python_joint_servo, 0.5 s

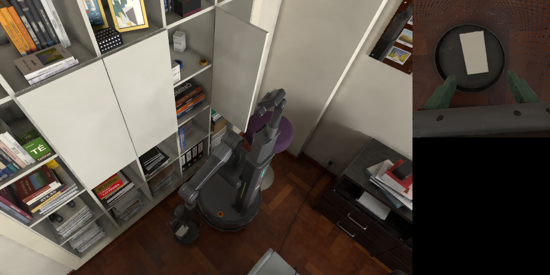R joints -93 115 52 0 10 -1, 98 464 197, 0 6 -100, 100 7 0, 80. Torso joints 337. Camera -512 827 2237, 43 -43 -79, -69 -72 2
arm.servo_j([-1.630, 2.003, 0.904, 0.002, 0.172, -0.009])
arm.gripper.move(0.080)
torso.move(0.337)

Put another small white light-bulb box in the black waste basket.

arm.servo_j([-1.630, 2.021, 0.877, 0.001, 0.180, -0.008])
torso.move(0.386)
